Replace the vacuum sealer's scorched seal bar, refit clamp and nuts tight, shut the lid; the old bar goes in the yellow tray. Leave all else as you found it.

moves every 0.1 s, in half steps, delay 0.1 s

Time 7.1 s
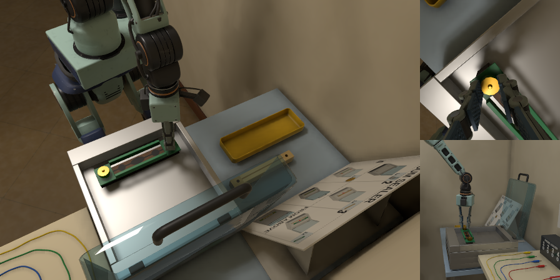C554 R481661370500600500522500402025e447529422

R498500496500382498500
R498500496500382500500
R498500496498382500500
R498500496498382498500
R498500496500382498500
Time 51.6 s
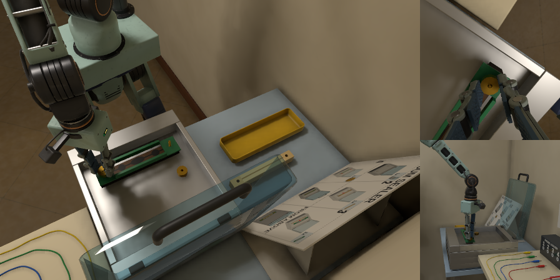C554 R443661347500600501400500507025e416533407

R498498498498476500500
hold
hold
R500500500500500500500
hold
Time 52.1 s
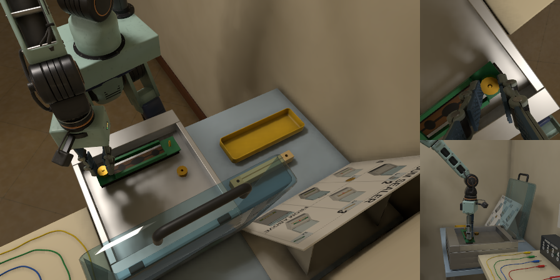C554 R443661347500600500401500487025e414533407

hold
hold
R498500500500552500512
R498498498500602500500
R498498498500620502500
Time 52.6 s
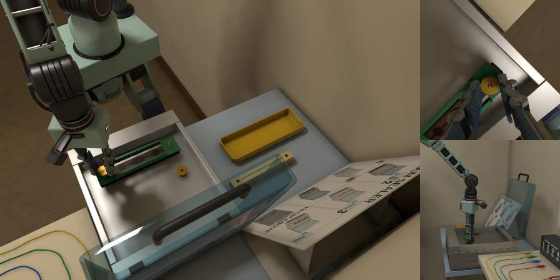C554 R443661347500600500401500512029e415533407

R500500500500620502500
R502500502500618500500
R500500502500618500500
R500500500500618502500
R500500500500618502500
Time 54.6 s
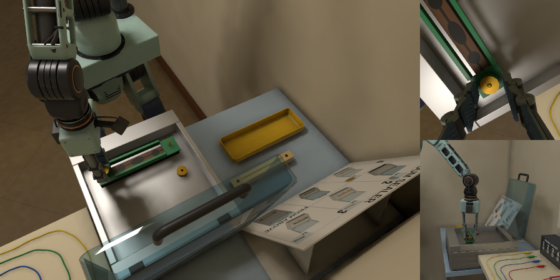C554 R443660347500600500512500401037e439531412

R500500500500604500464
R502502502500520500500
R500500498500430500500
R500500498500388500500
R500500498500382498500
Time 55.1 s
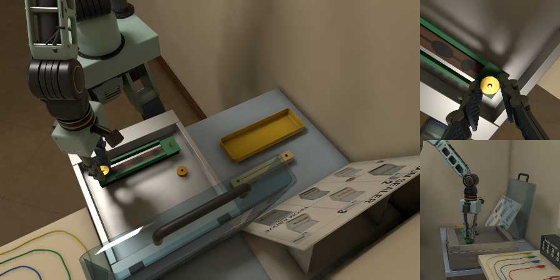C554 R443660347500600500494500400027e440531412

R500500498500380498500
R500500500500380498500
R500500500498380498500
R500500500500382498500
R500500500500380498500
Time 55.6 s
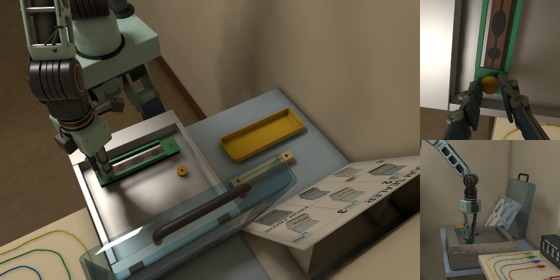C554 R443660347499600500587500451026e435531411

R498500500500382498500
R498500500500382498500
R498500500500380498500
R498500500500382498500
R498500500500382498500
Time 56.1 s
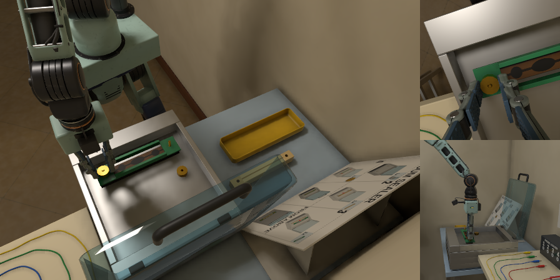C554 R443660347499600500582501558026e430531410

R498500500500382498500
R498500500502382498500
R496500500502380498500
R496500498502380498500
R496500498500382500500
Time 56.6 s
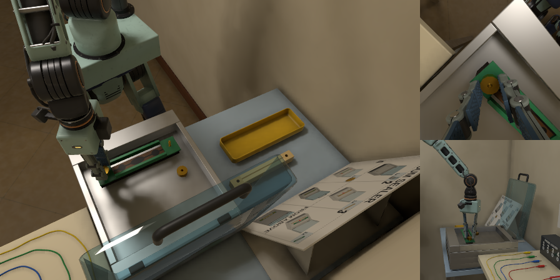C554 R443660347500600500484500599026e424531409

R498498498500382500500e470504494
R498498498500380500500
R496498498500380500500
R498498498498382500500
R498498498498388498500
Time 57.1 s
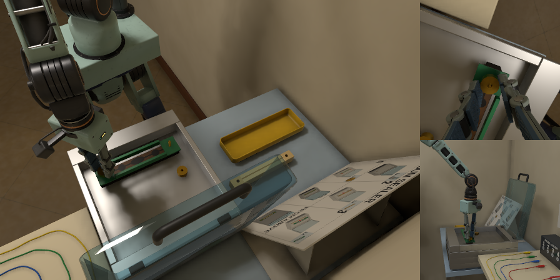C554 R443660347500600500404499528026e417532408

R498498498500432498500
R498498498500476500500
hold
hold
R498498498500550500510
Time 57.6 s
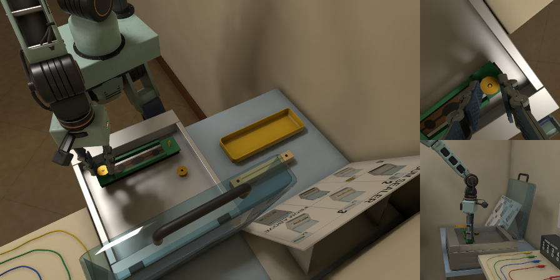C554 R443660347500600500401500487026e414533407

R498500498500600500500
R498500498500620500500
R500500500500622502500
R500500500500620502500
R500500500500620502500
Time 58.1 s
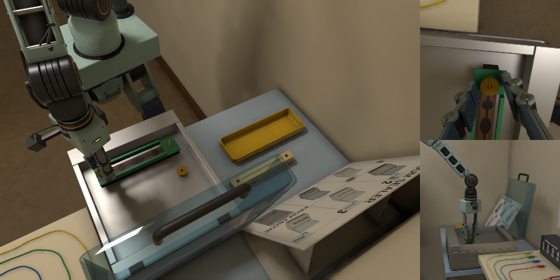C554 R443660347500600500430500571037e419532408

R500500502500618500500
R502500500500620500500
R500500500500618502500
R500500498500618502500
R500500500500618500500
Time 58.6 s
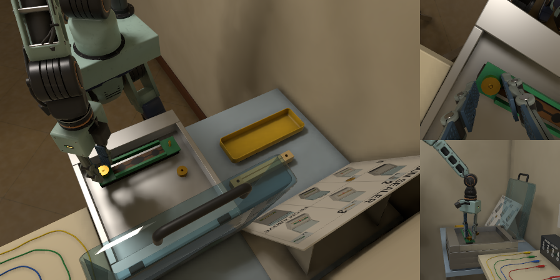C554 R443660347500600500533500594037e426531410

R500500500500620500500
R500500500502620500500
R502500500502618500500
R500500500500618502500
R500500500500620502500
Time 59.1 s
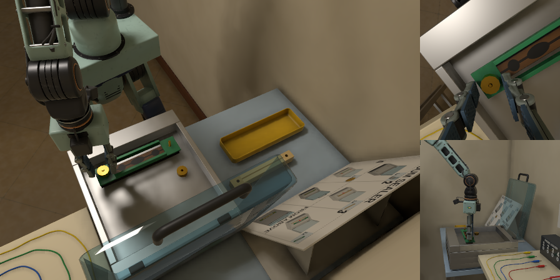C554 R443660347500600500599500511037e431531411

R500500500500620500500
R500500500500620500500
R500500500500618502500
R500500500502620502500
R500502500500618500500e512502501
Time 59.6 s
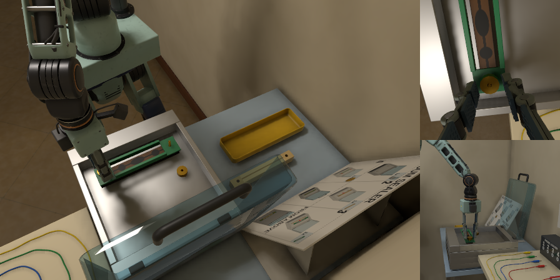C554 R443660347499600500554500416037e437531412

R500500500500620500496
R500500502500618500500
R500500500500602502464
R500500500500520500500
R500500500500430500500
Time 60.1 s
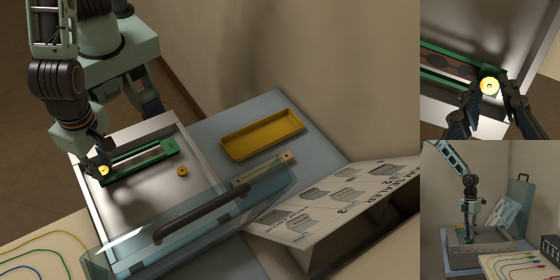C554 R443660347500600500460500409026e441532412

R500500498500390500500
R500500498500382500500
R500498498500380498500
R500498500500380498500
R498498500500382498500
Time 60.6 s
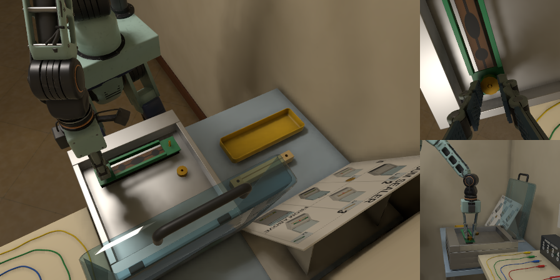C554 R443660347499600500558500418025e437531412

R498498500500380498500
R498498500500380498500
R498498500500380498500
R498498500500380498500
R498498500500382498500
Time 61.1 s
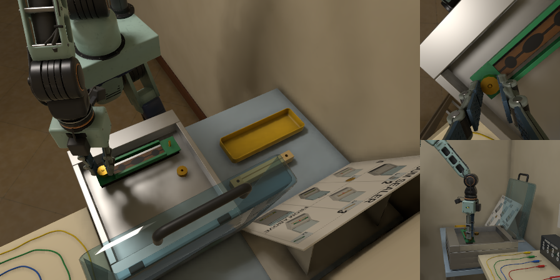C554 R443660347499600500599501517025e432531411

R498498500500382498500
R498498500500382498500
R498498500500380498500
R498498500500380498500
R498498500500382498500e470502494
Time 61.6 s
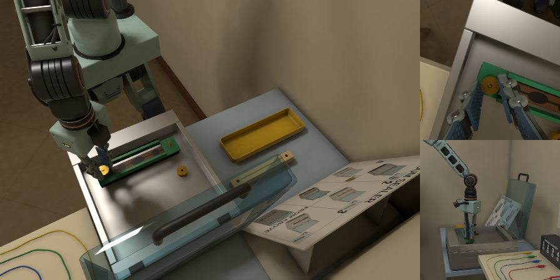C554 R443660347499600500528501596025e427531410

R498498498500380498500
R498498498500382498500
R498498500500382500500
R498500500500380500500
R498500500500380500500
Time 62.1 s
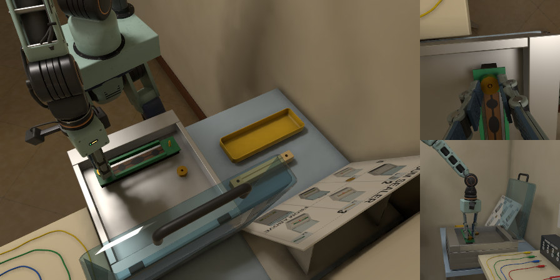C554 R443660347500600500426500567025e420532409

R498496498500382498500
R498492498498390498500
R498494500498430500500
hold
hold
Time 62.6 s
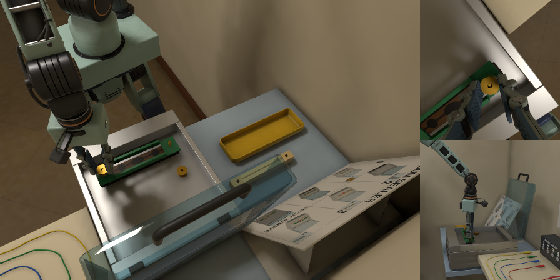C554 R443659347500600500401500487025e414532408

R498498498500500500500
hold
hold
R500478500
R500460498
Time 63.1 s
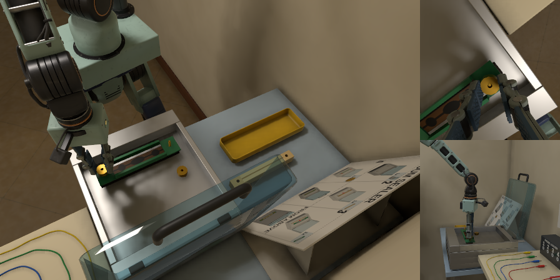C554 R443659347500600500401500486025e414532408

R502462494500508500500
R509478489502516500500
R521496468502536500500
R532508448500556500500
R537516443500564502500
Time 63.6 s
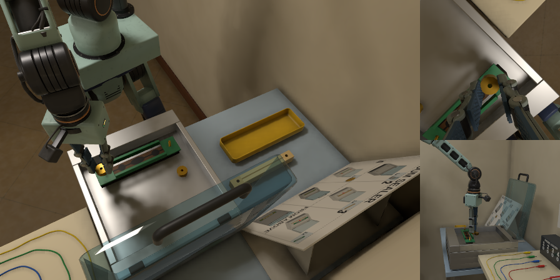C554 R446652342500600500400500506025e416532409

R532520450498564502500
R523528464498564500500
R514536477498566500500
R507546489498570500500
R504552496498570500500
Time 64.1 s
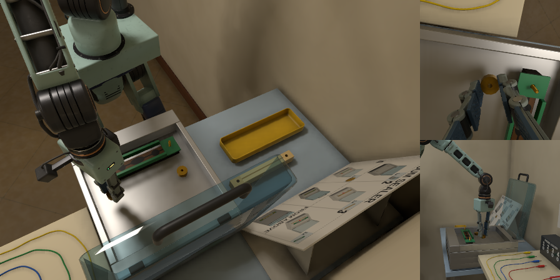C554 R452660331500600500422500563025e421538397

R500546500500554500500
R498534500500532500500
R498520500500516500500
R500508502500506500515
hold
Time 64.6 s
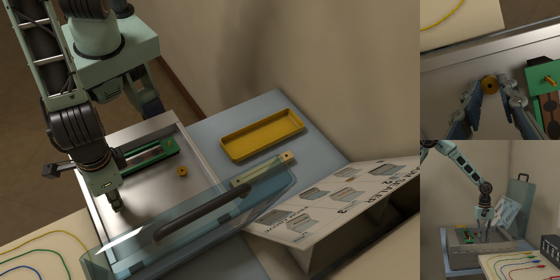C554 R452670331500600500449500586025e425542392

hold
hold
hold
hold
R500472500
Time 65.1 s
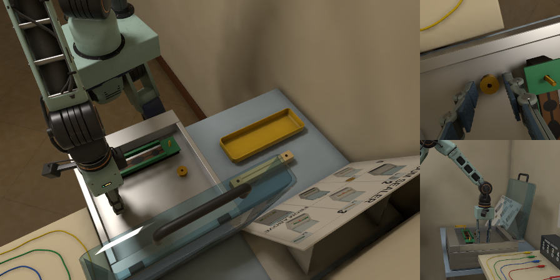C554 R452670331500600500449500586040e425542392

R502444500
R502434504
R499440510500498500526
R498456526
R498472548
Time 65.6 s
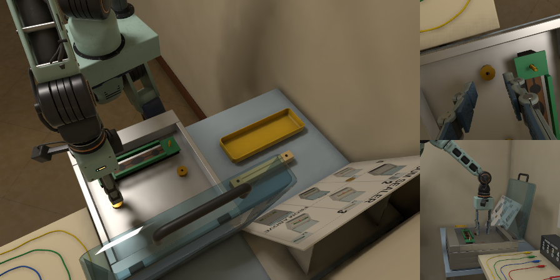C554 R452656333500600499449501586047e425537399

R500484568
R499490580
R498496568
R498498548
R500498524
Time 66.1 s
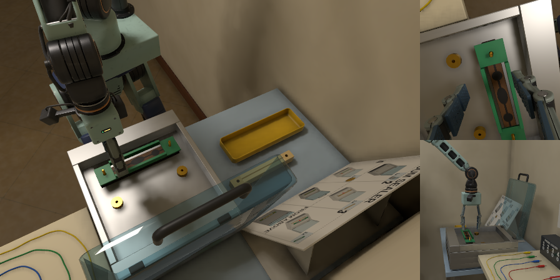C554 R452652351500600499449501586066e425529414

hold
hold
hold
R519514512
R538528525
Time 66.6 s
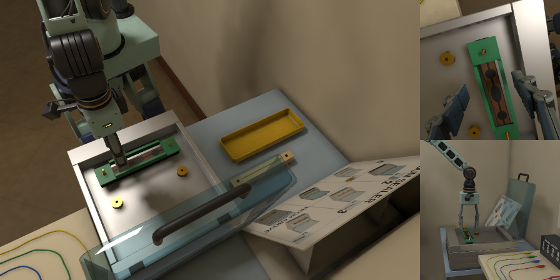C554 R452652352500600500449500586066e425528416

R544534530500500502500
R536534525
R523536514
R510536505500500500492
R504524500
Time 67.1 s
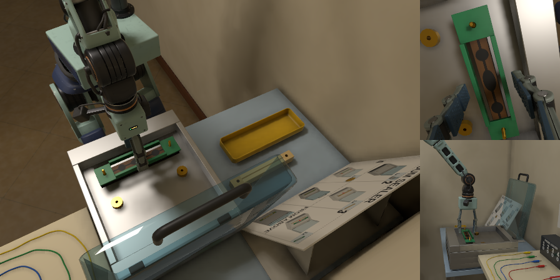C554 R462662358499600500449500586066e429530412

R500510500500500498460
R498502502500500498460
R500500500500500500460
R500500500500500500490
R500500500500500500490
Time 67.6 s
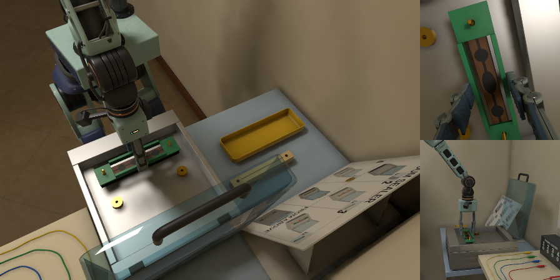C554 R462664358500600500448500586049e429531410

R500500500500500500490
hold
hold
hold
hold
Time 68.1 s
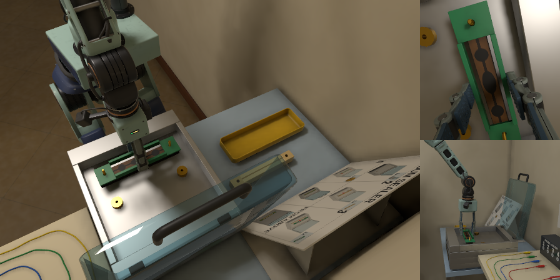C554 R462664358500600500448500586049e429531410

R500480500
R500460500
R500450500
R502454496
R507470487
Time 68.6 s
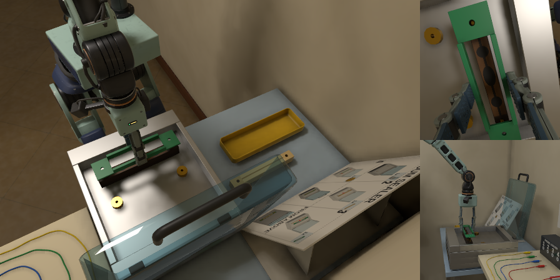C554 R462656358500600500448500586049e428529415

R516486475
R528500454
R539504437
R548508424
R549508422
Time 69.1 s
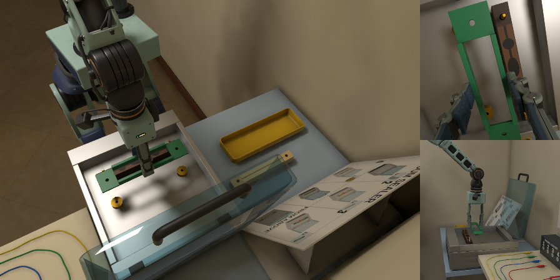C554 R469654347499600501448499586049e430532408

R542510431
R535514445
R525526460
R516540473
R509552487
